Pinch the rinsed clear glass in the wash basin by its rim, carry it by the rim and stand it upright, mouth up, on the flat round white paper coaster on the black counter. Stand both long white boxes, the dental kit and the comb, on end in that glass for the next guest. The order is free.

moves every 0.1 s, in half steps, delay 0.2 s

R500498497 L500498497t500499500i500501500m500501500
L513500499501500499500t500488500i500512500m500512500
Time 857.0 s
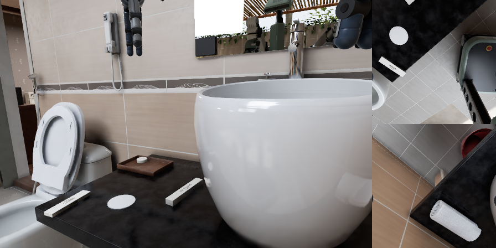C510 R539493281500600500475500597126t500425646i512574647m488574647e519439267 L471481388500600500525500403126t500575645i512426647m488426647e459430368

L534506500501498496500i500512500m500512500
L564516501503496492500t500489500i500511500m500511500
L591524503506496489500t500493500i500511500m500511500
L609528501508496486500t500494500i500511500m500511500
L619530503510496484500t500495500i500511500m500511500
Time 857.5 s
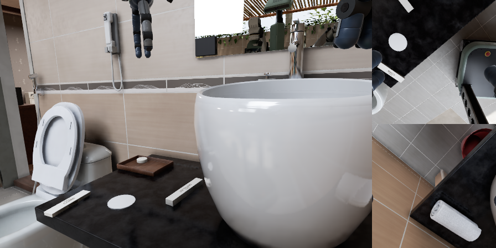C510 R539493281500600500475500597126t500425646i512574647m488574647e519439267 L481483388504600502527500404103t500561646i512441647m488441647e465432368

L622530503510494484500t500494500i500511500m500511500
L623530504510494484500t500493500i500511500m500511500
L620532504510496484500t500492500i500511500m500511500
L620536504510496484500t500491500i500512500m500512500
L617542507508494483500t500491500i500511500m500511500
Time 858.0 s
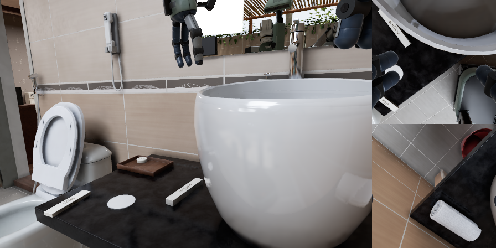C510 R539493281500600500475500597126t500425646i512574647m488574647e519439267 L508491390515599509530504405076t500551646i512458647m488458647e483438367

L616548509507492482500t500491500i500505500m500505500
L609556510504492482500t500492500i500505500m500505500
L605562511503490480500t500489500
L599570514503490480500t500497499i500505499m500505499
L592572516503490480500t500487497i500512497m500512497
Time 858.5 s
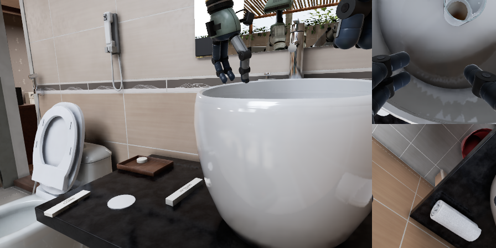C510 R539493281500600500475500597126t500425646i512574647m488574647e519439267 L533502392526595514536504407052t500538646i512469647m488469647e499449367

L579566514503490483500t500495499i500503499m500503499
L559552511501492487500t500488498i500506499m500506499
L540534506501496490500t500502501i500494501m500494501
hold
Li500494501m500494501
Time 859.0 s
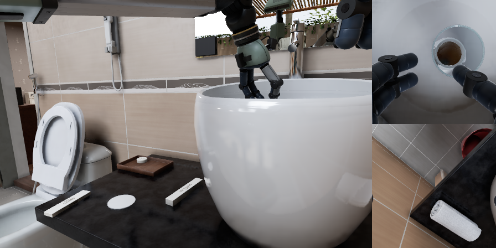C510 R539493281500600500475500597126t500425646i512574647m488574647e519439267 L550516395536592517543500410034t500526644i512476645m488476645e509462369

hold
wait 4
L500494497
hold
hold
hold
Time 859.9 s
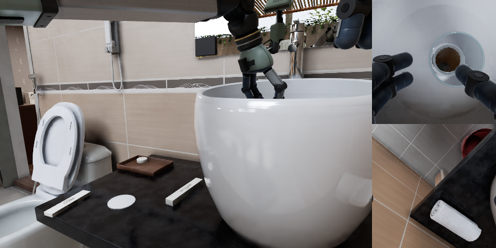C510 R539493281500600500475500597126t500425646i512574647m488574647e519439267 L551517395537591517543500410044t500531645i512470646m488470646e509463368

L506510506t500494500i500506500m500506500
L511524511t500497500i500502500m500502500
L514536514t500487497i500509498m500509498
L510540510500498500500t500495500i500505500m500505500
L504540504t500496501
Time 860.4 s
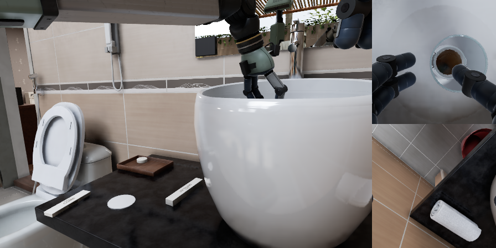C510 R539493281500600500475500597126t500425646i512574647m488574647e519439267 L553520397537591517543500410035t500526645i512474646m488474646e511466370

L500534500t500498501i500503501m500503501
L499522499i500504501m500504501
Lt500491497i500506498m500506498
L500500497t500481492i500514495m500514495
Lt500497499i500503499m500503499
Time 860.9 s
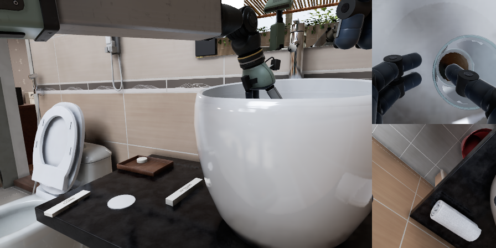C510 R539493281500600500475500597126t500425646i512574647m488574647e519439267 L553527398537591518543500410021t500519645i512481646m488481646e512472371

Lt500507503i500497502m500497502
hold
Lt500501503i500501502m500501502
Lt500497501
Lt500495500i500505500m500505500
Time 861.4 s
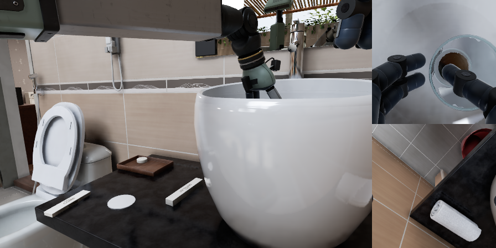C510 R539493281500600500475500597126t500425646i512574647m488574647e519439267 L553527398537591518543500410018t500518645i512483647m488483647e512472371

Lt500495500i500506500m500506500
Lt500495500i500506500m500506500
Lt500495500i500506500m500506500
Lt500495500i500506500m500506500
Lt500497500i500503500m500501500
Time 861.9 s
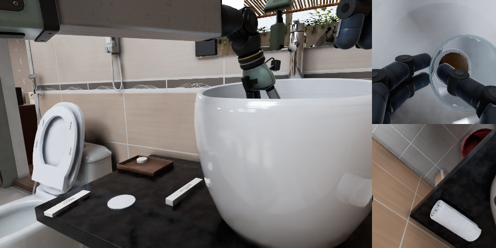C510 R539493281500600500475500597126t500425646i512574647m488574647e519439267 L553527398537591518543500410002t500510646i512491647m488491647e512472371

Lt500489495i500509496m500509496
Lt500478487i500517491m500517491
L499494499t500471480i500523486m500524486
L494480500m500523487
L490462501i500523487m500524487
L486450503t500472482
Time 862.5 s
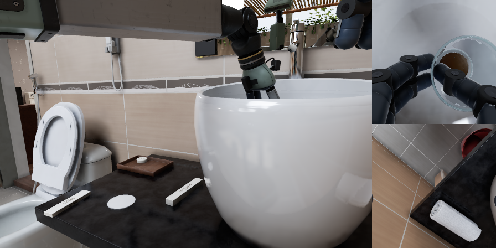C510 R539493281500600500475500597126t500425646i512574647m488574647e519439267 L553527398537591518543500410000t500507645i512494646m488493646e512472371

L486448500
L490464499
hold
L499492499
hold
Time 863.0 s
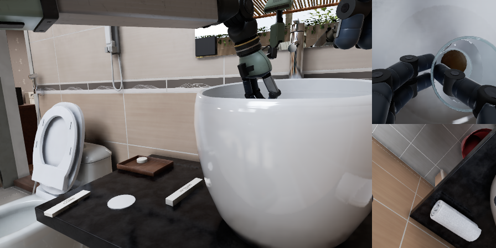C510 R539493281500600500475500597126t500425646i512574647m488574647e519439267 L551519398537591518543500410000t500507645i512494646m488493646e510465371

hold
L483472503
L465448507
L442414513
L426394517
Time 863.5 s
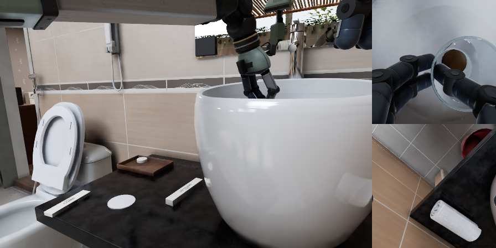C510 R539493281500600500475500597126t500425646i512574647m488574647e519439267 L549515399537591518543500410000t500507645i512494646m488493646e508462372

L415382520497500500500
L407380523
L400384524
L391394527
L380410530499500501500
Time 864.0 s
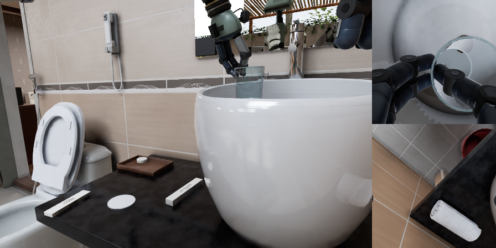C510 R539493281500600500475500597126t500425646i512574647m488574647e519439267 L530491404537591517543499410000t500507645i512494646m488493646e491441376

L371430532
L364462537
L360494538
L363530538499500501500
L370558534
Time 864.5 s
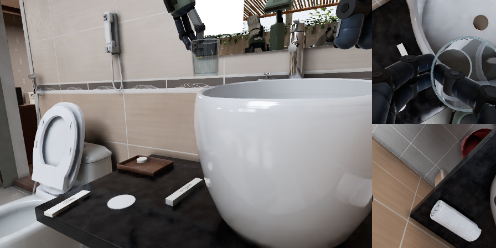C510 R539493281500600500475500597126t500425646i512574647m488574647e519439267 L502479412536592516543499410000t500507645i512494646m488493646e467431382

L380582532497500500500
L388596530
L397604527499500501500
L401608525
L408614524499500501500
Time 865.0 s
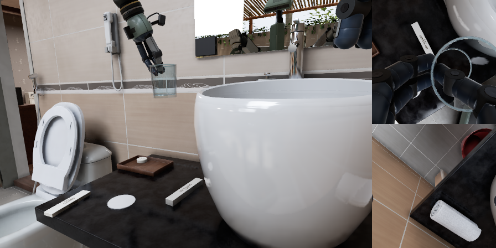C510 R539493281500600500475500597126t500425646i512574647m488574647e519439267 L475497420536592515543497410000t500507645i512494646m488493646e444447388

L411618524
L415620523
L419622521
L424626520
L428628518
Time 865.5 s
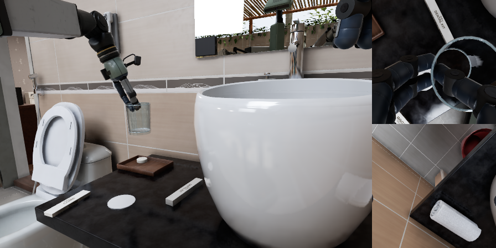C510 R539493281500600500475500597126t500425646i512574647m488574647e519439267 L456524426536592514543497410000t500507645i512494646m488493646e428469393

L432632517
L441634514499500501500
L452632511
L465622507
L480600503
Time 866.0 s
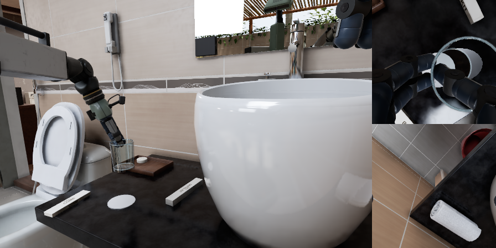C510 R539493281500600500475500597126t500425646i512574647m488574647e519439267 L442554431536592513543496410000t500507645i512494646m488493646e416494397

L490576499
L497558497
L499544499
L500528500
L500510500
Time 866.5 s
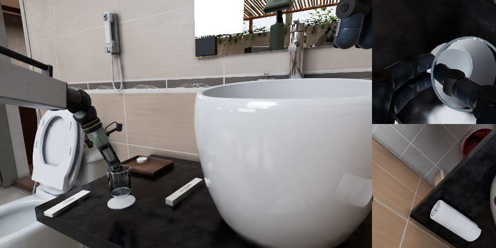C510 R539493281500600500475500597126t500425646i512574647m488574647e519439267 L439573431536592513543497410000t500507645i512494646m488493646e414510399

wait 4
Li500522488m500525486
L503496497
hold
hold
hold
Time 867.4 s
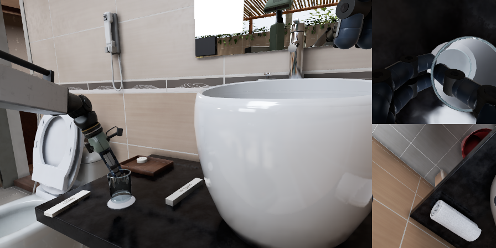C510 R539493281500600500475500597126t500425646i512574647m488574647e519439267 L439574431535593514543497410000t500507645i512494646m488493646e415511399

L499496499
L497500497501500499500
L497504497500500497500
L497506494501500496500
L499508496
L499508496
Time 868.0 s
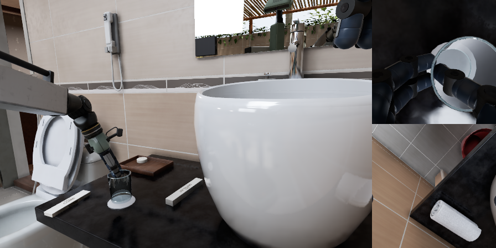C510 R539493281500600500475500597126t500425646i512574647m488574647e519439267 L439575431536592514543497410000t500507645i512494646m488493646e414512398

L499508499
L499508499
L500496497
hold
hold
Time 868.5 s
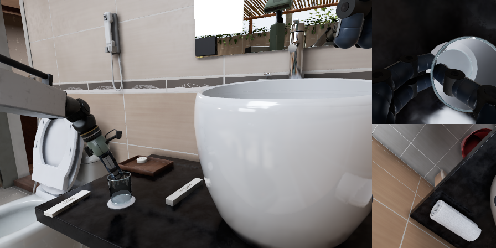C510 R539493281500600500475500597126t500425646i512574647m488574647e519439267 L439577431537592515543497410000t500507645i512494646m488493646e413513398

hold
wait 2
L499498499t500485493i500512495m500513494
Lt500499500i500501500m500501500
Lt500502500i500498500m500498500
L500494500t500504500i500496500m500496500
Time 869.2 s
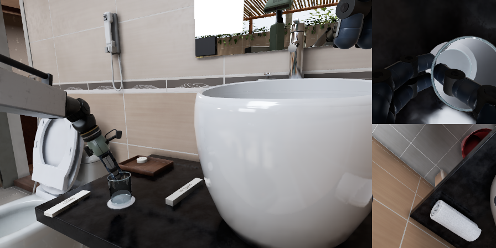C510 R539493281500600500475500597126t500425646i512574647m488574647e519439267 L439576431537592514543497410000t500508645i512494647m488493647e413513398

L501476499t500510499i500489499m500489499
L496454499500498500500t500524499i500477499m500477499
L477442500496488504500t500524500i500476500m500477500
L452446506489474511500t500516500i500483500
L419474510480456517500
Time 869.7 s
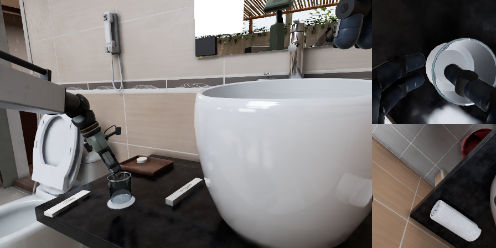C510 R539493281500600500475500597126t500425646i512574647m488574647e519439267 L438571431536592514545496411039t500529645i512474646m488473646e413508397

L395504514473442524500i500497500
L387538514472434528500m500499500
L393558514473434533500
L405576510477438531500
L421582508482446527500
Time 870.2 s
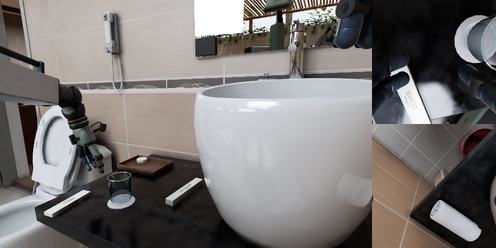C510 R539493281500600500475500597126t500425646i512574647m488574647e519439267 L416573434515599508578493438052t500535645i512466646m488466646e406507405

L446578506487464518500
L470564501493480510500
L490538499
hold
hold
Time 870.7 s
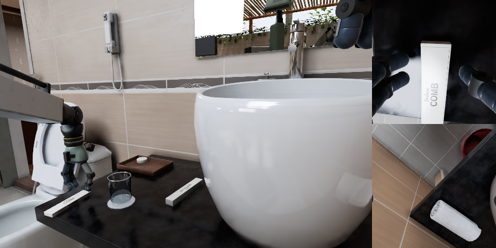C510 R539493281500600500475500597126t500425646i512574647m488574647e519439267 L404589435501600500592499461052t500535645i512466646m488466646e403520411

hold
L501498499t500497500i500503500m500503500
L503502500t500494500i500504500m500504500
L503506500501500501500t500497500i500503500m500503500
L504508499t500492499i500506499m500506499
L504508499t500501500i500500501m500501500
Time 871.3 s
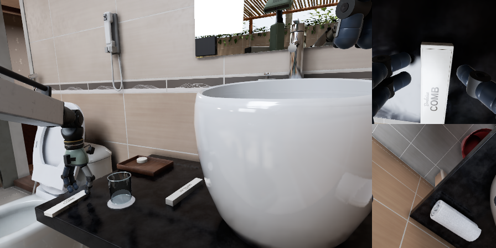C510 R539493281500600500475500597126t500425646i512574647m488574647e519439267 L405590435500600500592500461046t500531645i512469646m488469646e404521411

L503510497i500499500m500499500
L501510499
L501510499i500499500
L500510500
L500510500
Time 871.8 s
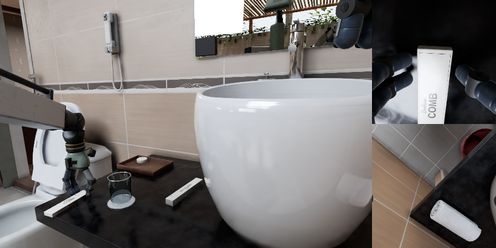C510 R539493281500600500475500597126t500425646i512574647m488574647e519439267 L405593435500600500592500461046t500532645i512469646m488469646e405524411

L499508499
L501496499
Lm500499501
hold
hold
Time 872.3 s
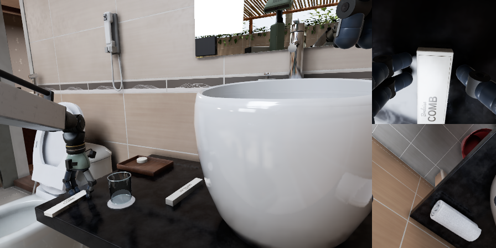C510 R539493281500600500475500597126t500425646i512574647m488574647e519439267 L405594435500600500592500461046t500532645i512469646m488469646e405524411

L499498499
hold
Lt500496500i500505500m500505500
Lm500505500
Lt500496500i500505500m500505500
Lt500496500i500505500m500505500
Lt500496500i500505500m500505500
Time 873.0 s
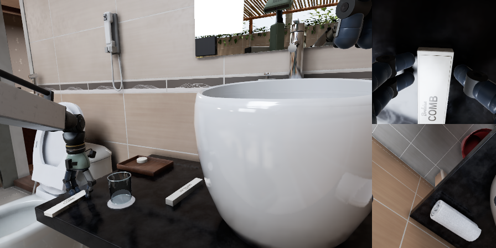C510 R539493281500600500475500597126t500425646i512574647m488574647e519439267 L405594435500600501592501461039t500529645i512474646m488472647e404524411

Lt500496500i500505500m500505500
Lt500501500i500499500m500505500
Li500499500m500506500
Lt500497499i500503499m500502499
Lt500492499i500506499m500504499
Lt500489497i500508498m500505498
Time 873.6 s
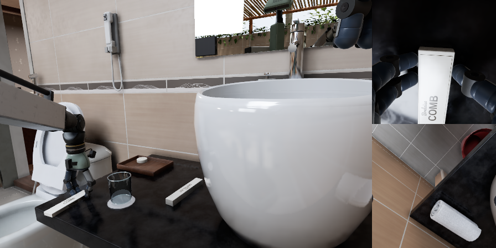C510 R539493281500600500475500597126t500425646i512574647m488574647e519439267 L405593435500600501592501461035t500528645i512475647m488477647e404524411

Lm500506498
L501490499m500507498
L501470499t500492498i500508498
L500452500
L499442499
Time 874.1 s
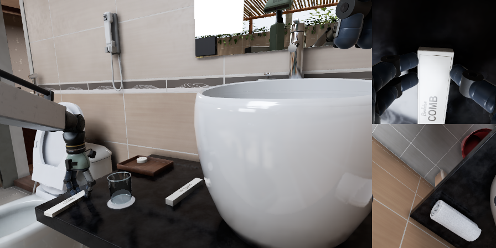C510 R539493281500600500475500597126t500425646i512574647m488574647e519439267 L405593435500600500592500461031t500525645i512477647m488477647e405523411

L499450499
L500468497
hold
hold
hold
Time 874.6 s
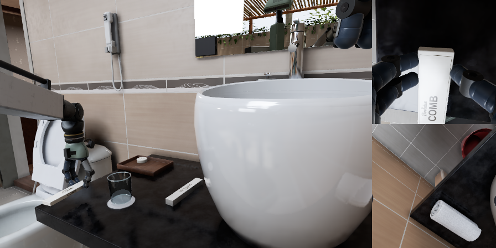C510 R539493281500600500475500597126t500425646i512574647m488574647e519439267 L405584435500600501592500461031t500525645i512477647m488477646e404516410

L510480496507508490500
L520460492514518477500
L534436486524528459500
L545422480530536448500
L552412479534542441500
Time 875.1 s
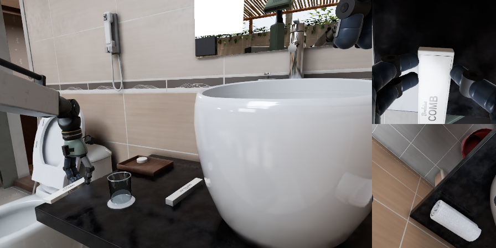C510 R539493281500600500475500597126t500425646i512574647m488574647e519439267 L409578434512599507588492453031t500525645i512477647m488477646e401511405

L555406479537544438500
L557404480540546438500
L557406480541546436500
L557408480542544438500
L555412482542542438500
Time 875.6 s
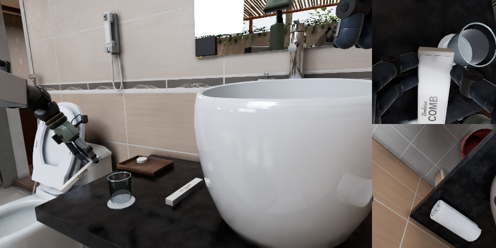C510 R539493281500600500475500597126t500425646i512574647m488574647e519439267 L422558430559578519558475423031t500525645i512477647m488477646e388505393

L558422482544542436500
L558432482544542436500
L557448483541540436500
L554464486538538439500
L545482489533532448500
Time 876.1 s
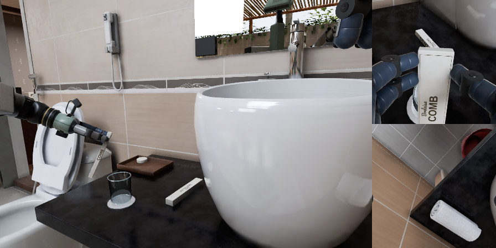C510 R539493281500600500475500597126t500425646i512574647m488574647e519439267 L436541426593535513519485403031t500525645i512477647m488477646e383512394

L535496490525524460500
L521502493516514476500
hold
hold
hold
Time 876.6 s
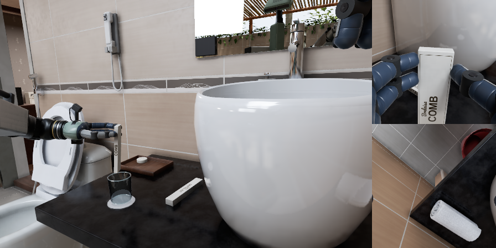C510 R539493281500600500475500597126t500425646i512574647m488574647e519439267 L443539424600507501501500400031t500525645i512477647m488477646e385525400

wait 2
L503516497500502500500
L506538497
L508558497500502503500
L511568497500500506500
L513570499500500506500
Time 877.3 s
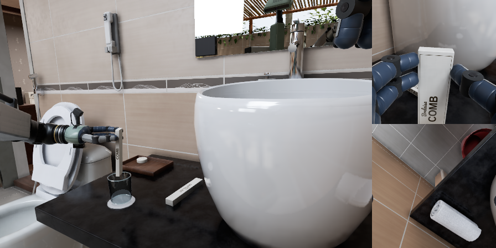C510 R539493281500600500475500597126t500425646i512574647m488574647e519439267 L443545424600507499499500400031t500525645i512477647m488477646e385530401

L513570499500500506500
L510558499500500506500
L508546497
L506532497
L504524499500500503500
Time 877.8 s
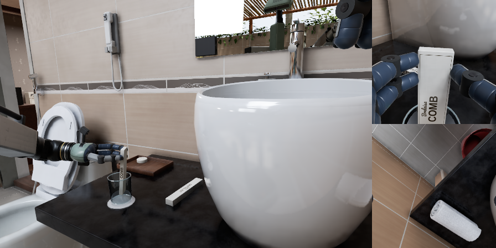C510 R539493281500600500475500597126t500425646i512574647m488574647e519439267 L446559424599511499499499400031t500525645i512477647m488477646e387541401

L503514497
hold
hold
hold
Lt500494498i500506498m500505499
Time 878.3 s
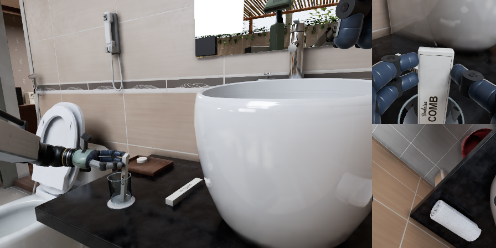C510 R539493281500600500475500597126t500425646i512574647m488574647e519439267 L446563423599512499499499400033t500526645i512477647m488477647e388544401

Lt500498500i500502500m500502500
Lt500501500i500499500m500499500
Lt500503500i500497500m500497500
Lt500505500i500495500m500495500
Lt500507500i500492500m500492500
Lt500504500i500494500m500494500
hold
L497496500
L477490500
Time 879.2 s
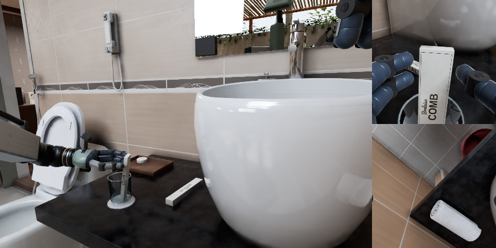C510 R539493281500600500475500597126t500425646i512574647m488574647e519439267 L446563423599512499499499400047t500533645i512469647m488469647e388543401

L458484500504502501500
L458472500514512508500
L475462500528522520500
L501450501541534530500
L521446499551542537500
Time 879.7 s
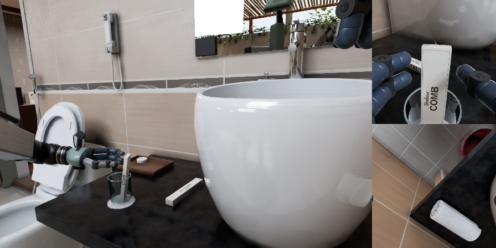C510 R538493281500600500475500597126t500425646i512574647m488574647e519439267 L440560424599515496496504400048t500533645i512468647m488468647e383538404

L538446493554546540500
L548452489555546541500
L561462484555548541500
L569474479555550541500
L579490475554552540500
